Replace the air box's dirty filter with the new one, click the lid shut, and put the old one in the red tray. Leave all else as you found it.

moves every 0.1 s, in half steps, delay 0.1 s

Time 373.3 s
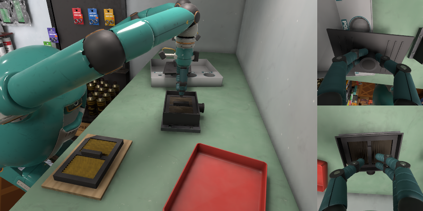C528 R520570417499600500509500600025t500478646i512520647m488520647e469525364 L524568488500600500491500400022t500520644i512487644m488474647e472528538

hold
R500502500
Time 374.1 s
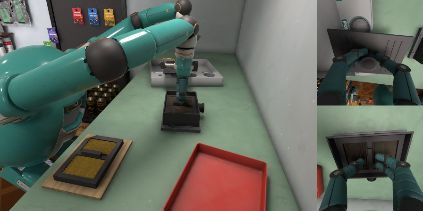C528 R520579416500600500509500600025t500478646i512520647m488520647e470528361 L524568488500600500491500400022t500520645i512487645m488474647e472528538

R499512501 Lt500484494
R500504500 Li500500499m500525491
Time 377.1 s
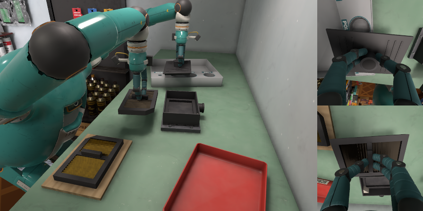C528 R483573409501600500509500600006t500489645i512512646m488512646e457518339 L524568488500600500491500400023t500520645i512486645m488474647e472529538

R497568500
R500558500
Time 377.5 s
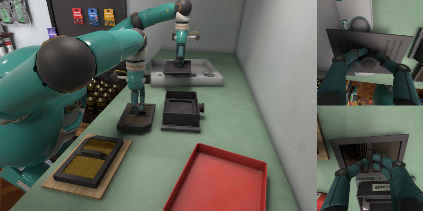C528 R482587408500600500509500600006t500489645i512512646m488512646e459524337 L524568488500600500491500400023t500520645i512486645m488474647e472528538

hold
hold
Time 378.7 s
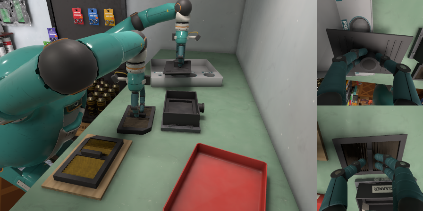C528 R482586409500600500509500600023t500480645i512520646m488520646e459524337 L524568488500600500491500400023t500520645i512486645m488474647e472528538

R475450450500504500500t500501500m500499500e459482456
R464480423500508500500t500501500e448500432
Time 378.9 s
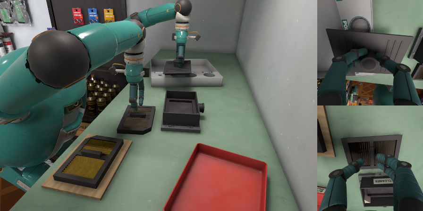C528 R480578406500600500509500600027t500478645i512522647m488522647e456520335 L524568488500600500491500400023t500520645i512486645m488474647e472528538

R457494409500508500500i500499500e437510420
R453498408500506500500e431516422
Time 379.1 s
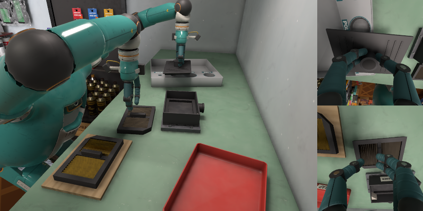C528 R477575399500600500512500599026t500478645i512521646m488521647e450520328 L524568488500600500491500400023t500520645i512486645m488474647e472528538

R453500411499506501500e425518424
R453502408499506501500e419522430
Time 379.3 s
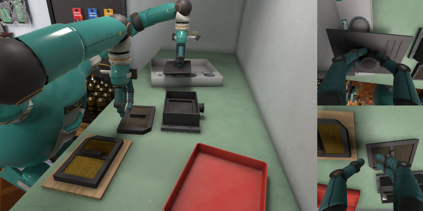C528 R472575389501600501515499599025t500478645i512521646m488521647e443522319 L524568488500600500491500400023t500520645i512486645m488474647e472528538

R455502406499506501500e415528434
R456500411500506500500e410532441
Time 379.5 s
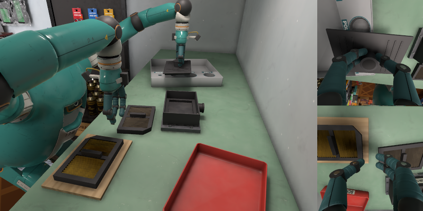C528 R467575379500600500517500599025t500479645i512521646m488521647e434524311 L524568488500600500491500400023t500520645i512486645m488474647e472528538

R458500417499506501500e414532451
R462500424499506501500 Lt500485494i500498501m500525490
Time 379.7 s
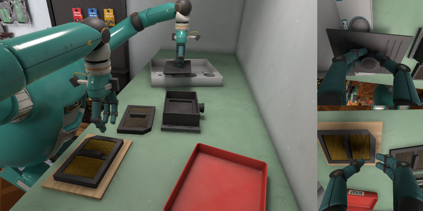C528 R462575369501600501519499598025t500479645i512521646m488521647e424528305 L524568488500600500491500400023t500520645i512486645m488474647e472528538

R471500443
R481500461499502501500
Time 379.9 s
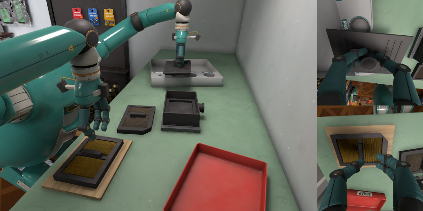C528 R458575360501600500521500598025t500479645i512521646m488521647e415531300 L524568488500600500491500400023t500520645i512486645m488475647e472528538

R491500481
hold
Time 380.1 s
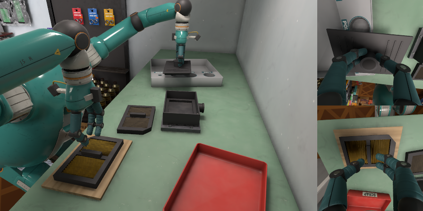C528 R456575356500600500522500598025t500479645i512521646m488521647e410533298 L524568488500600500491500400024t500520645i512485646m488475647e472528538

hold
R501516501
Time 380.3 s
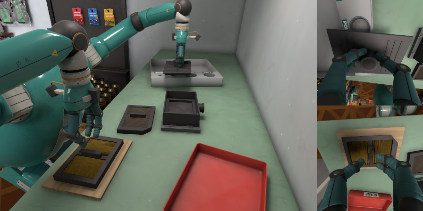C528 R455575355500600500522500598025t500479645i512521646m488521647e410534298 L524568488500600500491500400024t500520645i512485646m488475647e472528538

R501530501500502500500
R501540501
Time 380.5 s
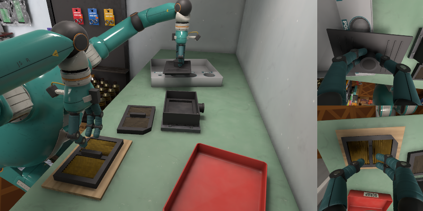C528 R455576355500600500522500598025t500479645i512521646m488521647e410534298 L524568488500600500491500400024t500520645i512485646m488475647e472528538

R501544501
R501538501
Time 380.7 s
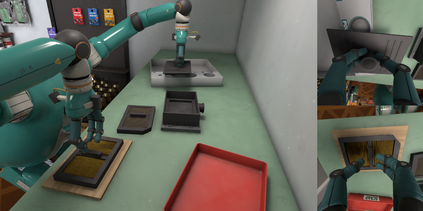C528 R456581355500600500523500597025t500479645i512521646m488521647e410535298 L524568488500600500491500400024t500520645i512485646m488475647e472528538

R500528503
hold
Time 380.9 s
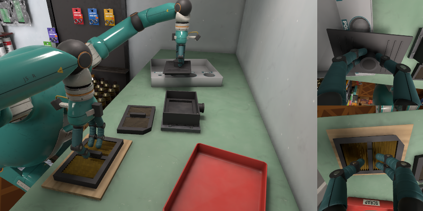C528 R456585356500600500523500597025t500479645i512521646m488521647e410536297 L524568488500600500491500400024t500520645i512485646m488475647e472528538

R500504500
hold
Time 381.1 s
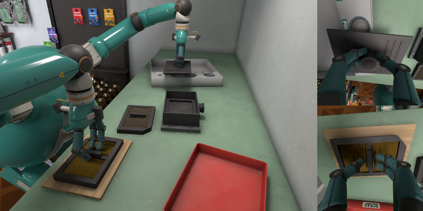C528 R456587356500600500523500597025t500479645i512521646m488521646e410536297 L524568488500600500491500400024t500520645i512485646m488475647e472528538

R500500500
Rt500504500i500496500m500496500
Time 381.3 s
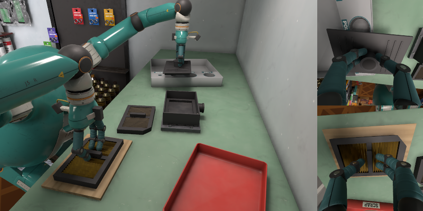C528 R456587356500600500523500597025t500479645i512521646m488521646e410536297 L524568488500600500491500400024t500520645i512485646m488475647e472528538

R500502500t500505500m500495500
R500504500i500495500
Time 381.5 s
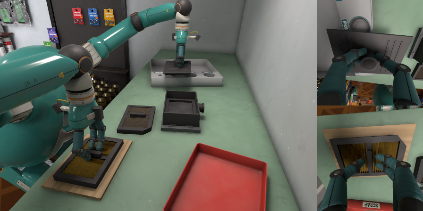C528 R456587356500600500523500597022t500480645i512519646m488519646e410536297 L524568488500600500491500400024t500520645i512485646m488475647e472528538

Rt500505500i500496500m500495500
Rt500505500i500496500m500495500
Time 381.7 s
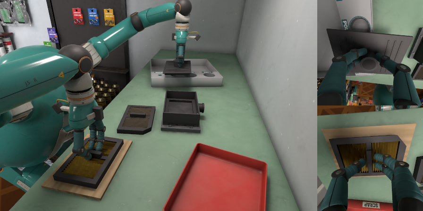C528 R456587356500600500523500597017t500483645i512517646m488516646e410536297 L524568488500600500491500400024t500520645i512485646m488475647e472528538

Rt500505500i500496500m500495500
Rt500505500i500496500m500495500
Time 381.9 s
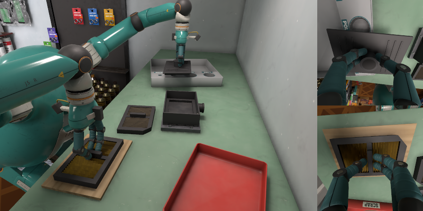C528 R456587356500600500523500597012t500485646i512515646m488514647e410536297 L524568488500600500491500400024t500520645i512485646m488475647e472528538

Rt500505500i500496500m500501500
Rt500501500i500499500m500499500
Rt500509496i500494497m500492497
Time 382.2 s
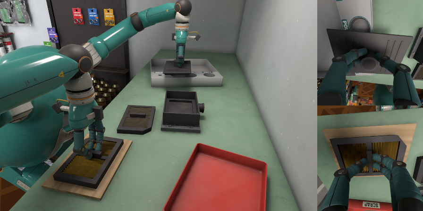C528 R456586356500600499523501597010t500487646i512513647m488514647e410536297 L524568488500600500491500400024t500520645i512485646m488475647e472528538

Rt500518491i500487494m500484494
R500500500t500524487i500482492m500480491
R500492500
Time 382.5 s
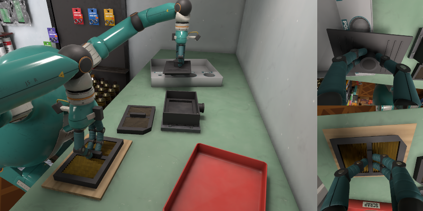C528 R456587356500600500523500597007t500488645i512512646m488512646e410536297 L524568488500600500491500400024t500520645i512485646m488475647e472528538

R500470500
R503448503
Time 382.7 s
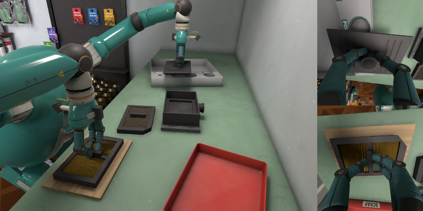C528 R456585356500600500523500597006t500488645i512512646m488511646e410536297 L524568488500600500491500400024t500520645i512485646m488475647e472528538

R511428512
R521420521500506500500e537464521
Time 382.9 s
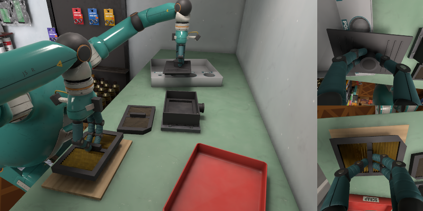C528 R456579356500600500523500597006t500488645i512512646m488511646e410535298 L524568488500600500491500400024t500520645i512485646m488475647e472528538

R528444529500530500500
R531472532500558500500
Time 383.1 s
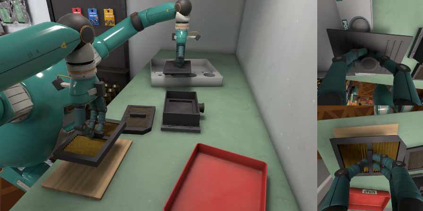C528 R459570359500600500527500596006t500488645i512512646m488511646e414531300 L524568488500600500491500400024t500520645i512485646m488475647e472528538

R537492539500576500500
R547496547500582500500
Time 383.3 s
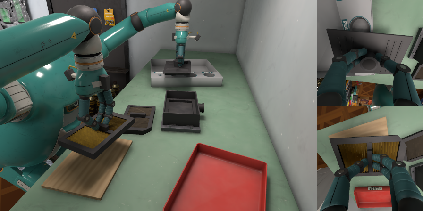C528 R462569362500600500550500587006t500488645i512512646m488511646e419528302 L524568488500600500491500400024t500520645i512485646m488475647e472528538

R553498554500584500500
R556500557501584499500
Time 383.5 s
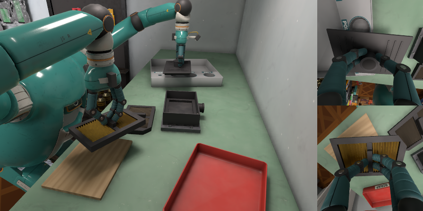C528 R468568368499600500574501567006t500488645i512512646m488511646e426526306 L524568488500600500491500400024t500520645i512485646m488475647e472528538

R556500557501584499500
R554500559501584499500
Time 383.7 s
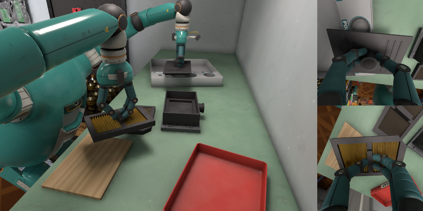C528 R474569374500600500591500541006t500488645i512512646m488511646e433523311 L524568488500600500491500400024t500520645i512485646m488475647e472528538

R556498560501584499500
R557498559501586499500e557492556
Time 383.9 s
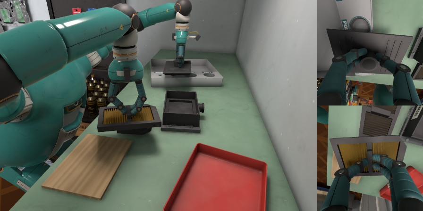C528 R480569381499600500599501511006t500488645i512512646m488511646e439521316 L524568488500600500491500400024t500520645i512485646m488475647e472528538

R557498559500586500500e553494557
R557500559501584501500e544488559
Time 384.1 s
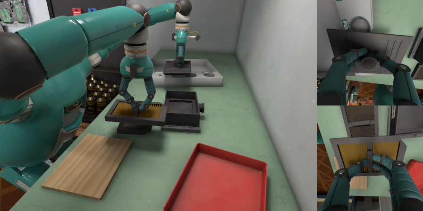C528 R486569387499600500598501479006t500488645i512512646m488511646e445520323 L524568488500600500491500400024t500520645i512485646m488475647e472528538

R556500560504584502500e537484560
R557498559504586502500e539494559
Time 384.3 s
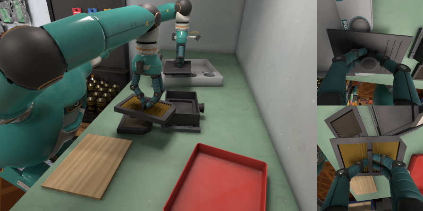C528 R492569394498600501587502450006t500488645i512512646m488511646e450518329 L524568488500600500491500400024t500520645i512485646m488475647e472529538

R557498559503586500500e542504559
R556500557503584500500e536502562
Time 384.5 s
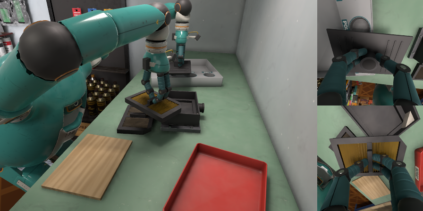C528 R498568400498600503566503425006t500488645i512512646m488511646e455517336 L524568488500600500491500400024t500520645i512485646m488475647e472528538

R552500556504580502500e526494563
R549498553504574502500
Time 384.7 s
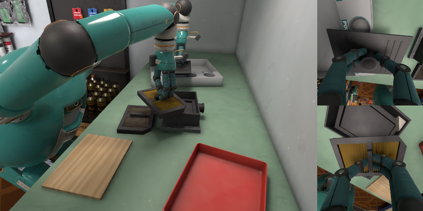C528 R504569406499600504541504409006t500488645i512512646m488511646e459518343 L524568488500600500491500400024t500520645i512485646m488475646e472528538

R543498545503564500500
R533500535501550499500
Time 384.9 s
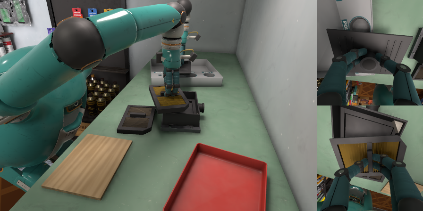C528 R510568412499600506515506401006t500488645i512512646m488511646e461517350 L524568488500600500491500400024t500520645i512485646m488475646e472528538

R523500523501536499500
R515498516501524499500
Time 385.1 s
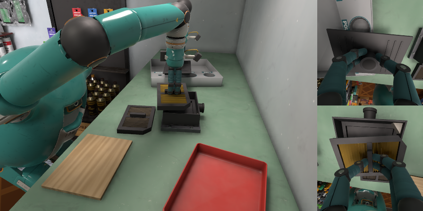C528 R513569415500600506498506400006t500488645i512512646m488511646e463517355 L524568488500600500491500400024t500520645i512485646m488475646e472528538

R507498507
R503500503500502500500
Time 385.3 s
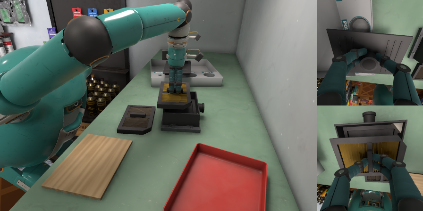C528 R514568417501600507491507401006t500488645i512512646m488511646e463517357 L524568488500600500491500400024t500520645i512485646m488475646e472528538

hold
hold
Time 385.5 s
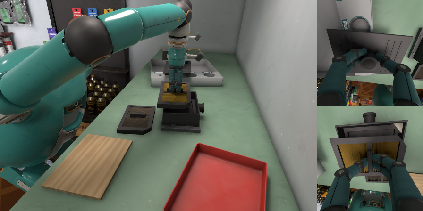C528 R514569417501600506490507401006t500488645i512512646m488511646e464517358 L524568488500600500491500400024t500520645i512485646m488475646e472528538

R517502495503498500500
R533506495
